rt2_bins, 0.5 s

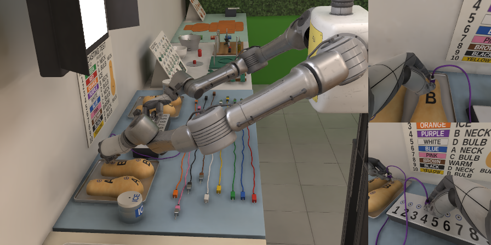R 710 -191 75, 7 57 -82, 100 0 9, 0, tips 17 41 133, 17 64 135, 7 49 68, -11 46 60. L 804 48 71, 19 -58 -79, -95 -32 2, 1, tips 17 -39 133, 17 -63 135, 7 -49 67, -11 -47 60. Base. Camera 359 1365 801, 12 -90 -41, -99 -11 -5

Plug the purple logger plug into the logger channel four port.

0 128 128 124 128 128 128 255 128 128 128 128 127 127 128 128 127 128 128 128 128 128 119 128 128 128 254 131 112 117 132 144 116 128 128 128 128 128 128 128 128 128
